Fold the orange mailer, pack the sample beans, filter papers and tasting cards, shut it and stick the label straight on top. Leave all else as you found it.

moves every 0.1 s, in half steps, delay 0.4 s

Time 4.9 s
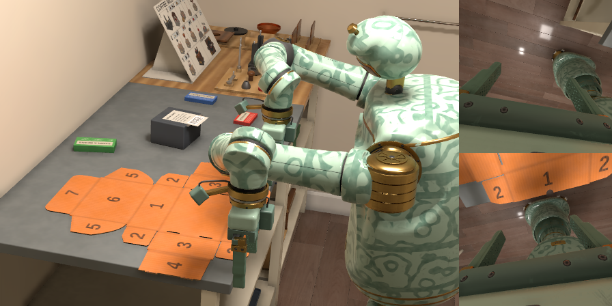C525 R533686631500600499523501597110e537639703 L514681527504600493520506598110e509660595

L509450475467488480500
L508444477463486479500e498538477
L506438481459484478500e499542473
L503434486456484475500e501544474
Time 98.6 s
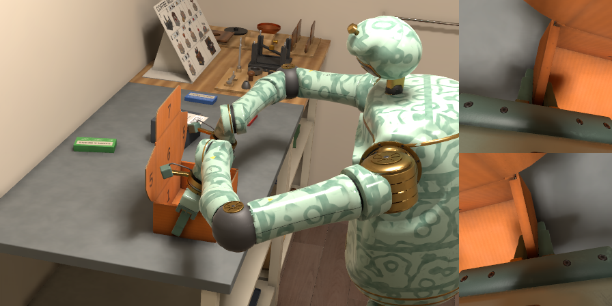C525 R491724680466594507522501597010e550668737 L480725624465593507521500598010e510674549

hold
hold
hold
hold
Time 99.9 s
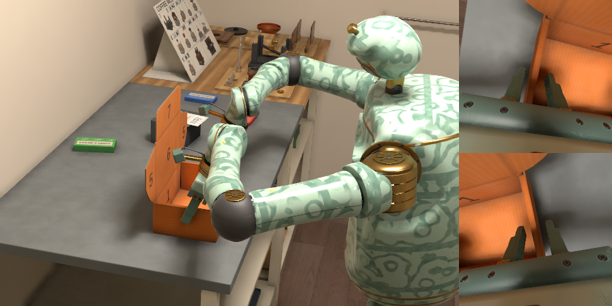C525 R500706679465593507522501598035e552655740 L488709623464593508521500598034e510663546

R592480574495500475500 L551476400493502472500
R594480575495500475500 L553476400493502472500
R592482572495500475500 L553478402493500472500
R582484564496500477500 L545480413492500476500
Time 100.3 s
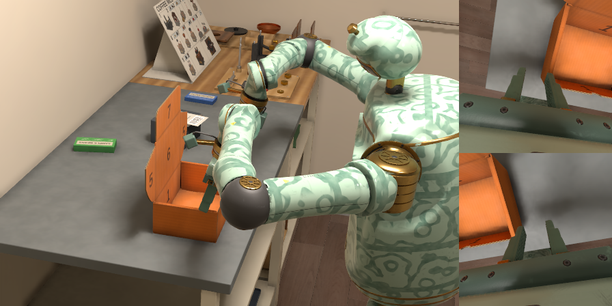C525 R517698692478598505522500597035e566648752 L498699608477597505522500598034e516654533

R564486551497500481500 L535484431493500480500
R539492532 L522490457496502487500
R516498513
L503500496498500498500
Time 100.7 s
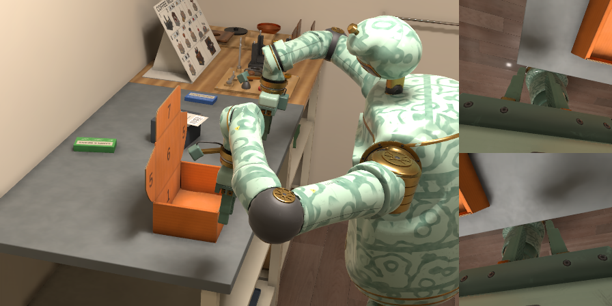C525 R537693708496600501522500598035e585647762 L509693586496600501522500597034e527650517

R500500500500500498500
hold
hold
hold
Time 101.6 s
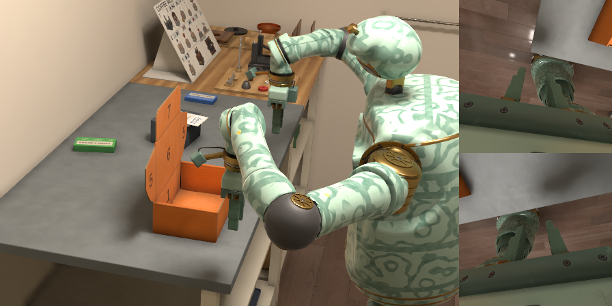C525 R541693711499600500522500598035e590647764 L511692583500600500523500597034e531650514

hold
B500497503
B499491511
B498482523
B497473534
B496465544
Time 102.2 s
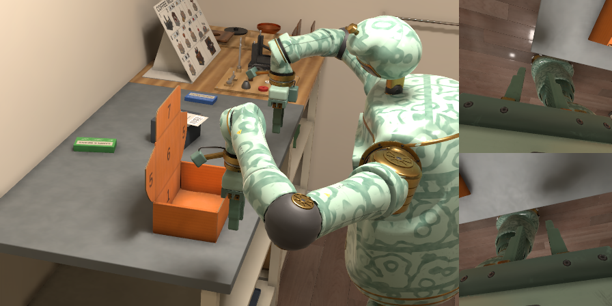C525 R541693711499600500522500598035e590647764 L511692582500600500523500597034e532650514

B496459553
B496453561
B496449567
B495446570
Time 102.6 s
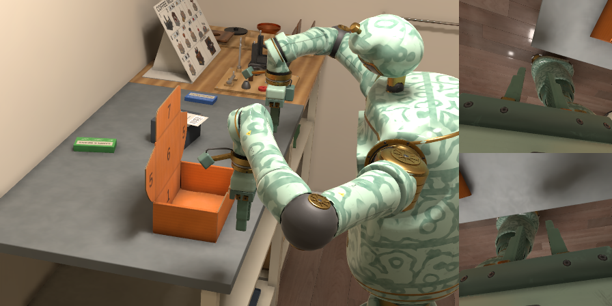C525 R537693713499600500513500599035e581647771 L519692583500600500514500599034e545650516

B495444572
B496444572
B496445570
B496447568
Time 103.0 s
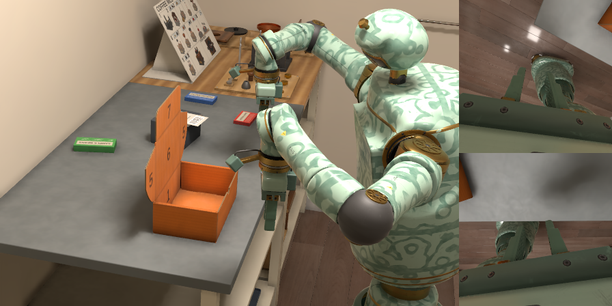C525 R529693716499600500496500600035e560647781 L533692584500600500497500600034e573650525

B496452562
R502498500 B496458554
B496463547
B497471538
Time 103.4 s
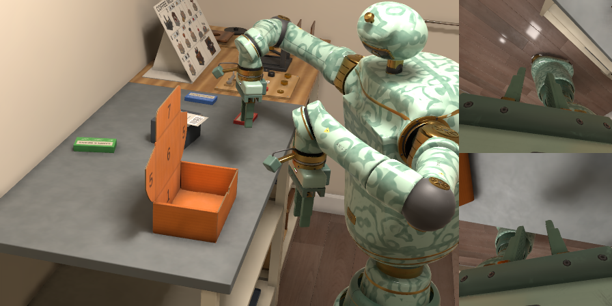C525 R518693718499600500475500597035e535647788 L550692590500600500476500597034e602650540

B498479527
L500500498 B499488515
hold
hold
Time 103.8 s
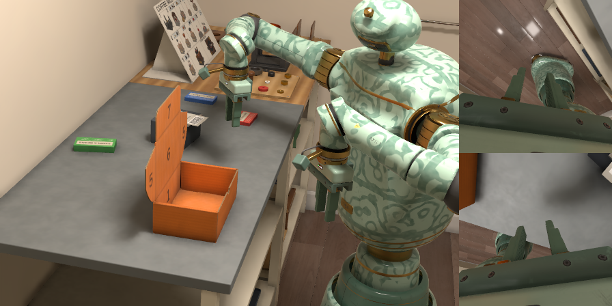C525 R510692718499600500461500592035e517647789 L561692596500600500461500592034e618650553

hold
hold
hold
R472500507500504502540
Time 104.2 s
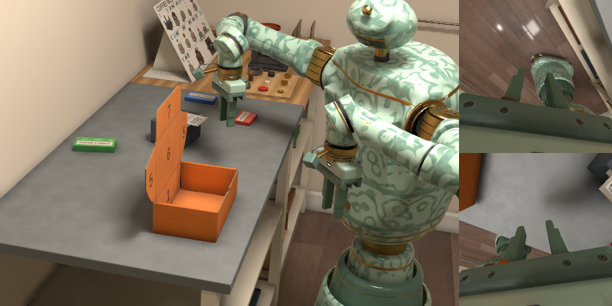C525 R507693718499600500457500590035e514647789 L563692598500600500458500591034e621650556

R440498515499508506540
R410500524499512508529
R391500528498514510500
R385502529498516512500
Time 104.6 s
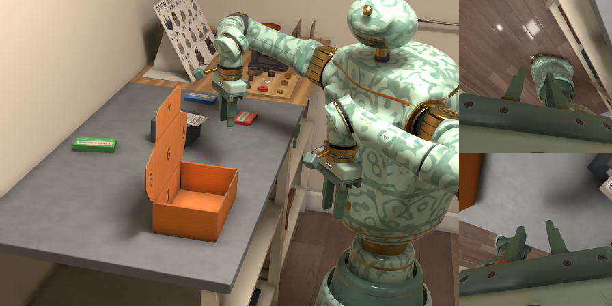C525 R507692718499600500457500591035e514647790 L563692598500600500458500591034e621650556

R383502529498516512500
R383504529498516512500
R383506529497516514500
R382508531499516514500
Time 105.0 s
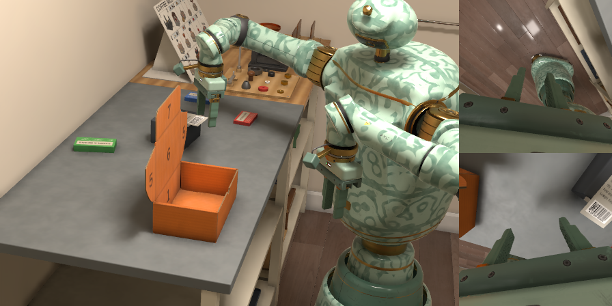C525 R487693723494600499466499594077e514650791 L563692598500600500458500591034e621650556

R382508531497516514500
R383510529497516514500
R381510528497516514500
R381508528499516514500
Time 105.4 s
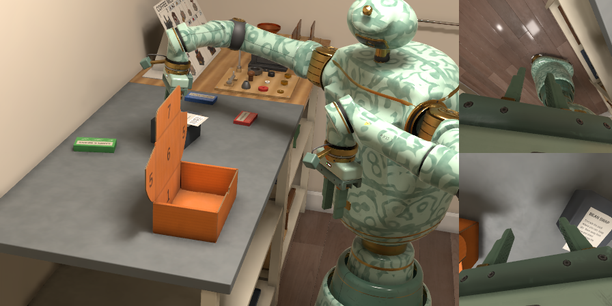C525 R462694729486599498478499597077e511652787 L563692598500600500458500591034e621650556

R383510527499516514500
R389524526498514512500
R404542523498512512500
R441558513500508510500
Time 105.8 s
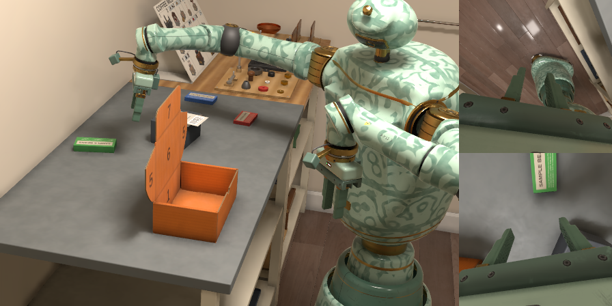C525 R437696735479598499490499599077e506654777 L563692598500600500458500591034e621650556

R477562504
R496542501
R500514500500500502500
hold
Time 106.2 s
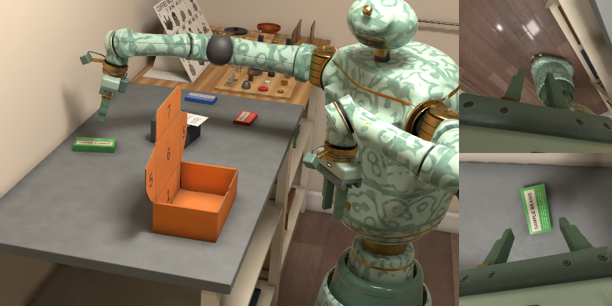C525 R416703740473596500499500600077e500658762 L563692598500600500458500591034e621650556

hold
hold
hold
hold
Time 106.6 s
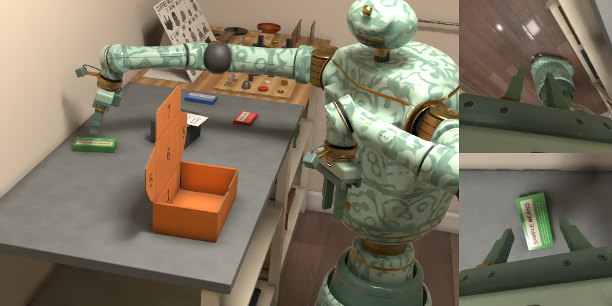C525 R415711741471596500500500600077e500661762 L563692598500600500458500591034e621650556

R500498498
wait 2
R502498500
hold
R502508500
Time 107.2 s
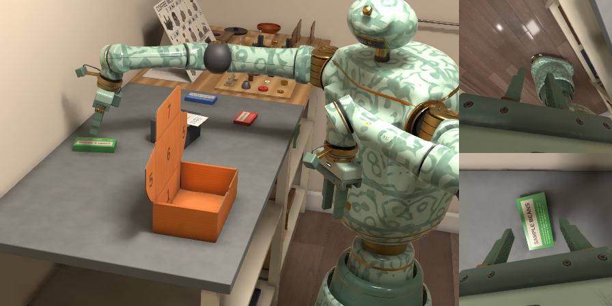C525 R415711740471596500500500600077e500661762 L563692598500600500458500591034e621650556

R502528500
R502546500
R502552500
R502548500
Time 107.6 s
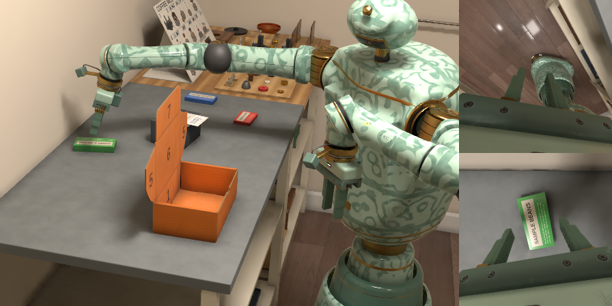C525 R415711740471596500500500600077e500661762 L563692598500600500458500591034e621650556

R502536500
R502522500
hold
hold
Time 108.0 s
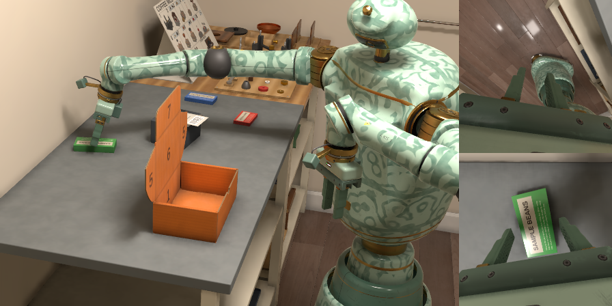C525 R415721740471596500500500600077e500666762 L563692598500600500458500591034e621650556

hold
R500500500500500500495
hold
R502498498500500500495
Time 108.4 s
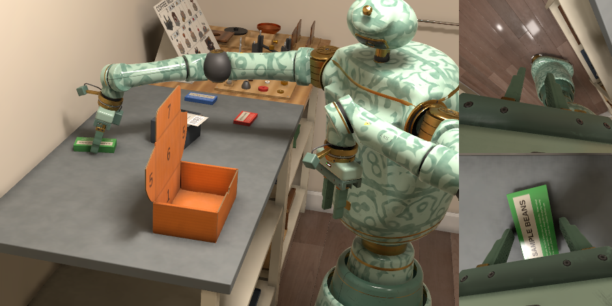C525 R415724740471596500500500600077e501667761 L563692598500600500458500591034e621650556

R502498500
R500498502500500500495
hold
R502498498500500500495
R502498500
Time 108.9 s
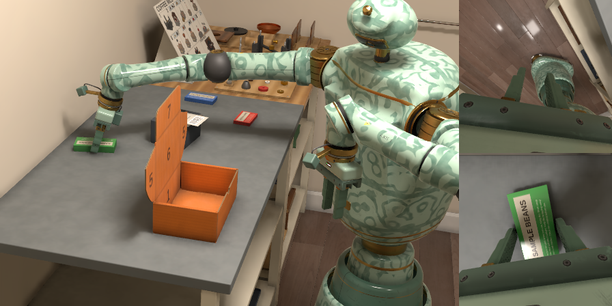C525 R415724740471596500500500600067e501667761 L563692598500600500458500591034e621650556

R502498502500502500495e500492500
hold
R500482500500500500495
R500454498500498500504
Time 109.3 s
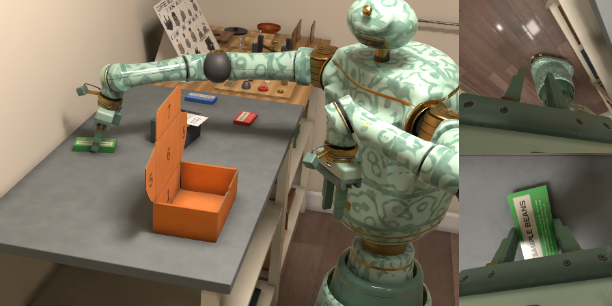C525 R415724740471596500500500600058e500667761 L563692598500600500458500591034e621650556

R502420498
R506394499
R527392495
R563416487501502496500
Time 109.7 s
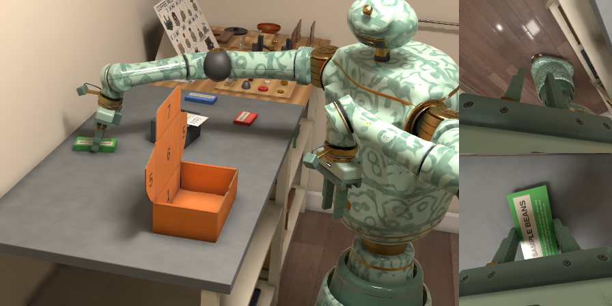C525 R415722740471596500501500600057e500665761 L563692598500600500458500591034e621650556

R595450481501502494500e532474581
R614478477501500494500
R625496475500500492500
R623500474500500492500
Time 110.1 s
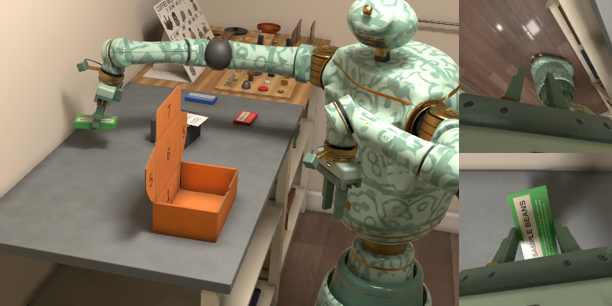C525 R419702739471596500500500600057e502657769 L563692598500600500458500591034e621650556

R625502475500500490500
R623500474
R624500470501500492500
R623500464502500490500
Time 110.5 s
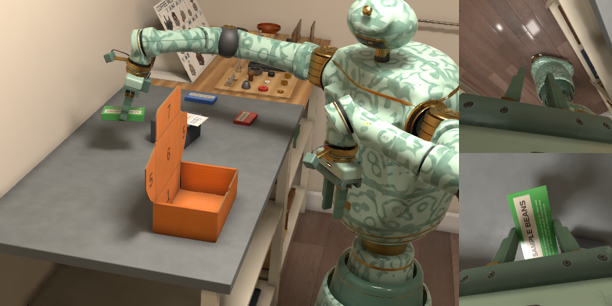C525 R442697734473596501501499600057e510654785 L563692598500600500458500591034e621650556

R618500455
R614500444501500492500
R606500432500500492500
R598500423500500492500
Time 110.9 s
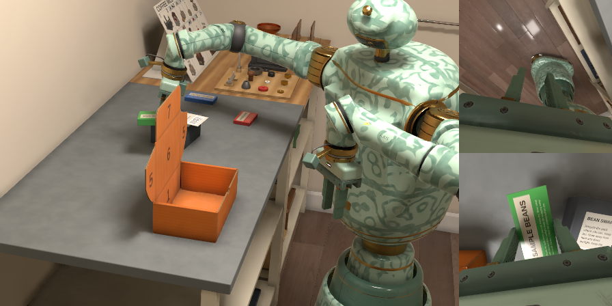C525 R468697728477597502501498600057e514653791 L563692598500600500458500591034e621650556

R584500410501502494500
R566500398501504496500
R542500386500506500500
R517502379498508502500
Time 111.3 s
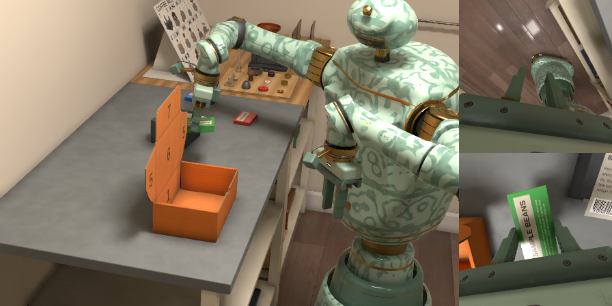C525 R490697716482598502501498600057e510648784 L563692598500600500458500591034e621650556

R493502377497510506500
R476500378497510507500
R468500378499512508500
R465502382499512508500
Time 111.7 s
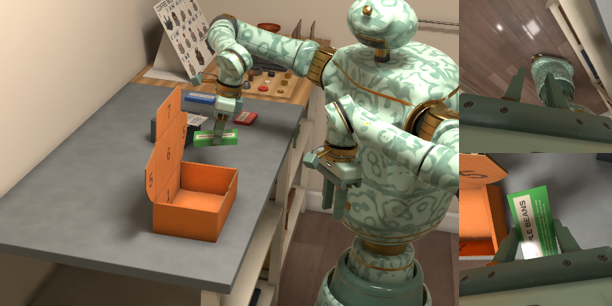C525 R502697694483599504504496600057e502642761 L563692598500600500458500591034e621650556

R464502379496512509500
R461500381496510511500
R466500390496510509500
R472500409499508508500
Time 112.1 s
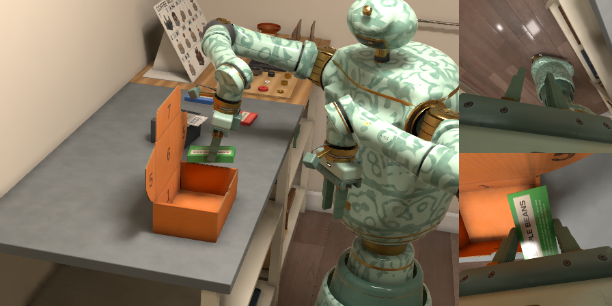C525 R497697669480598506512497599057e501640735 L563692598500600500458500591034e621650556

R481500437497506506500
R493500472497502504500
hold
hold
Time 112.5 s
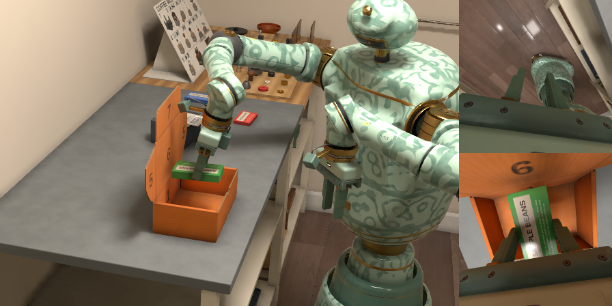C525 R490697645475597507521499598057e506642712 L563692598500600500458500591034e621650556

hold
R498524500
R498552502e492542499
R500578502e492552500
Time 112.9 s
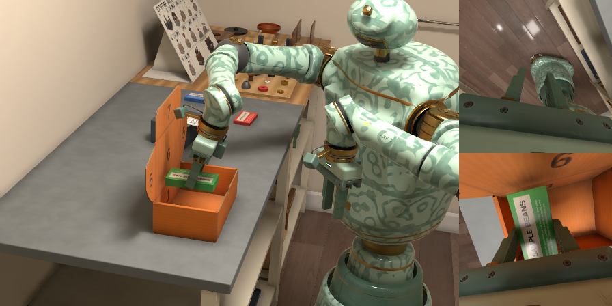C525 R488697639473596506522500598057e508643709 L563692598500600500458500591034e621650556

R502590502e494556499
R502584500
R502568500
R502544500
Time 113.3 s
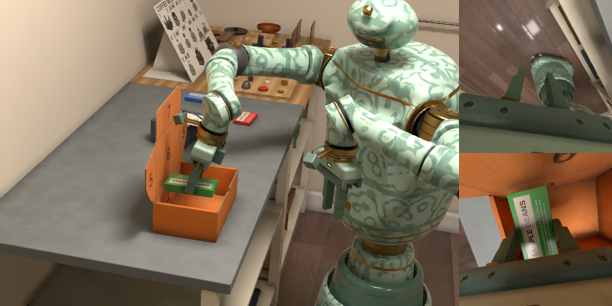C525 R488705639473596506522500598057e507650708 L563692598500600500458500591034e621650556

R502526500
hold
hold
hold
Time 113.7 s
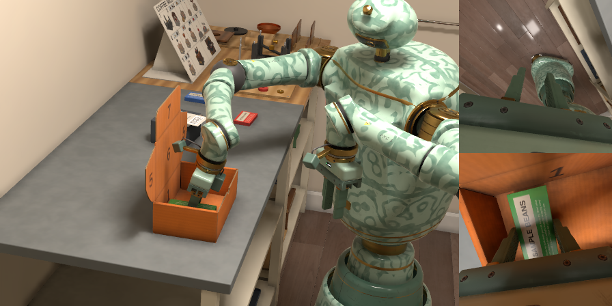C525 R488721639473596506522500598057e507659708 L563692598500600500458500591034e621650556

R500500502500500500520
hold
hold
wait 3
R502494500
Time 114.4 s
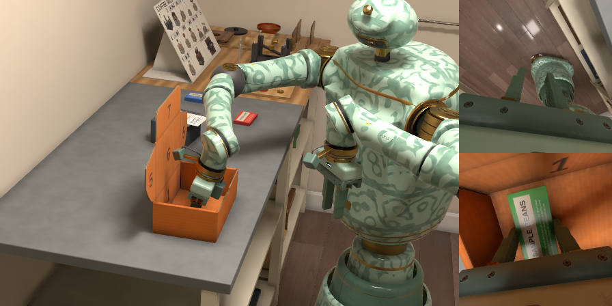C525 R488724639473596506522500598057e507660708 L563692598500600500458500591034e621650556

R502468500
R500436500
R500402500500502500500
R502390509
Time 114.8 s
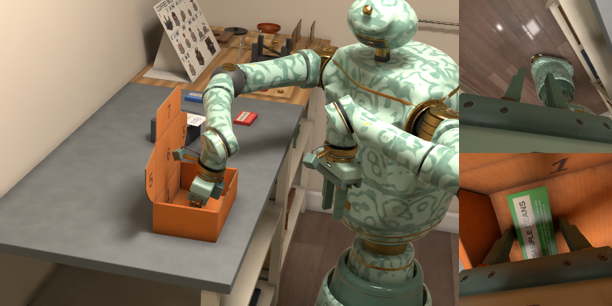C525 R488724640473596506522500598077e507660708 L563692598500600500458500591034e621650556

R514410543499502494500
R527446582498502489500
R532474610497504485500
R536490621497506483500
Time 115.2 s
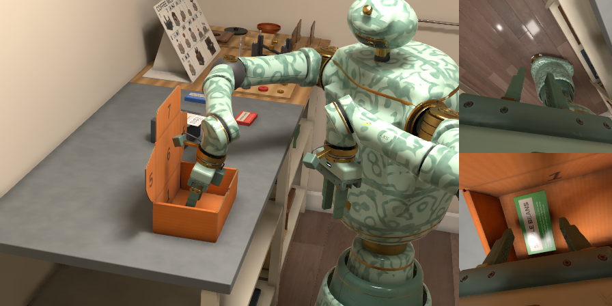C525 R488709640473596506523500597077e507649709 L563692598500600500458500591034e621650556

R540498623497506483500
R540498622497504483500
R538498621497504483500e501508622
R534496624497504483500
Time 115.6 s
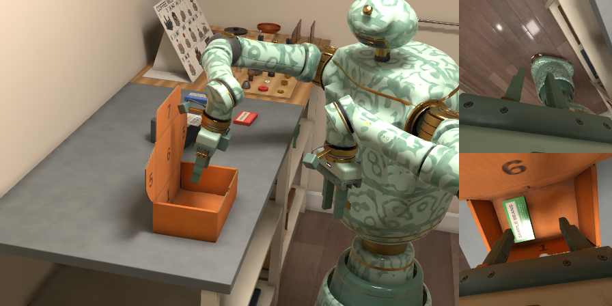C525 R493698657480598504524501597077e501641731 L563692598500600500458500591034e621650556

R523498626499504486500
R511498626500504488500
R497500626502502490500
R485500625501502494500
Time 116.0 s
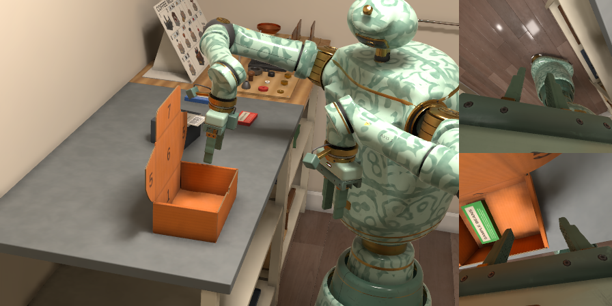C525 R501697682491600501527501596077e501642758 L563692598500600500458500591034e621650556

R473500623
R467502622
R467502622502500500500
R471502623504500503500
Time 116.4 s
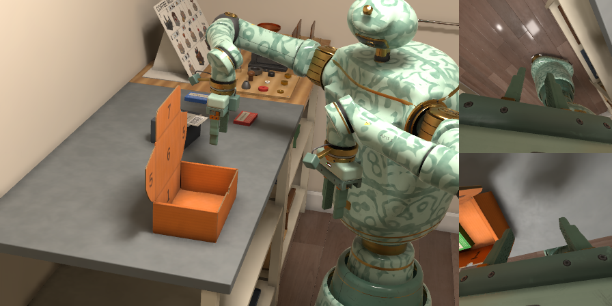C525 R501697708498600500529501596077e510646784 L563692598500600500458500591034e621650556

R476502626
R480502627504500503500
R487502626
R492502627502500502500
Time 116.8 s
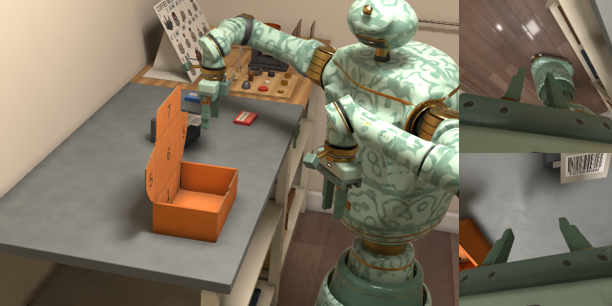C525 R494697734497600500529501596077e525652802 L563692598500600500458500591034e621650556

R496502628501500504500
R498502628e576528530
R498502628504502503500e563528520
R496502628e554530514 Le500502500
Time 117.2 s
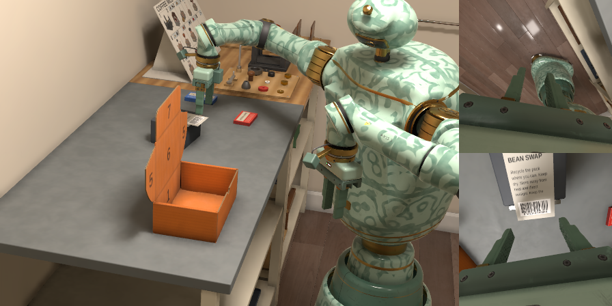C525 R491697760496600501529500596077e542659814 L563692598500600500458500591034e621650556

R496502628504500503500e545524510
R498502628504500503500e539520507
R498504630504500503500e526522503
R496502628504500503500e514524499
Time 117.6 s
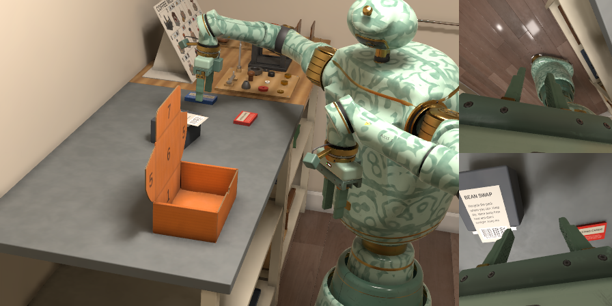C525 R490697786493600501530501596077e556665819 L563692598500600500458500591034e621650556

R498502630e502516498
R500504628504500503500e494512497
R499522622504500503500e489516496
R499538606e485520493
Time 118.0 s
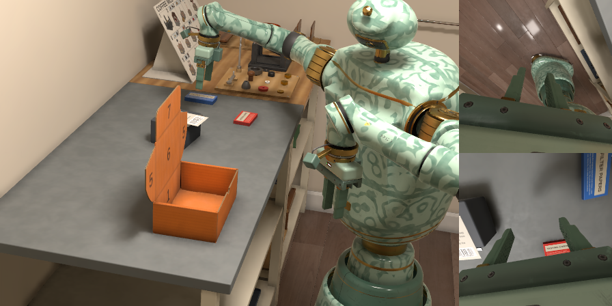C525 R489697813491600502529501596077e562669820 L563692598500600500458500591034e621650556

R499556569
R501562529
R502544509
hold
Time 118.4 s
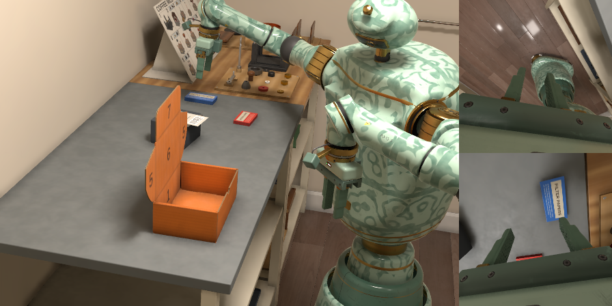C525 R489700838489599502529501596077e560672819 L563692598500600500458500591034e621650556

R502502500
hold
R500504502
R497520506
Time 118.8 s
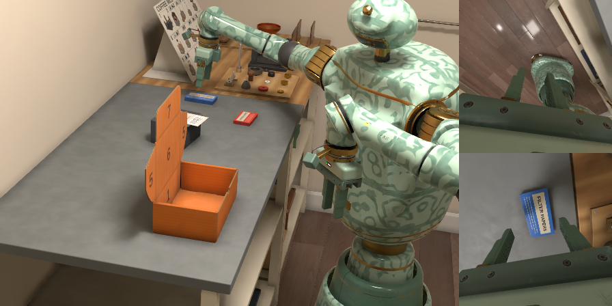C525 R489710844489599503529500596077e560675818 L563692598500600500458500591034e621650556

R494538509
R494552509e497522493
R497554507
R499544504
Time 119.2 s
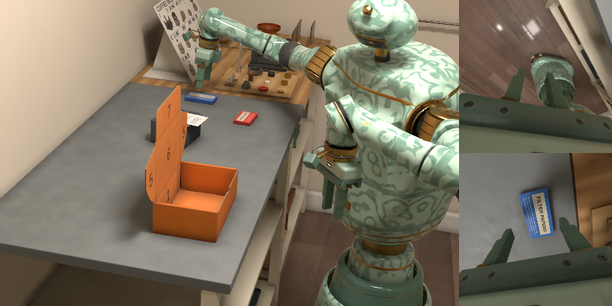C525 R488711845489599503529500596077e560676818 L563692598500600500458500591034e621650556

R502532500
R502516498
hold
hold
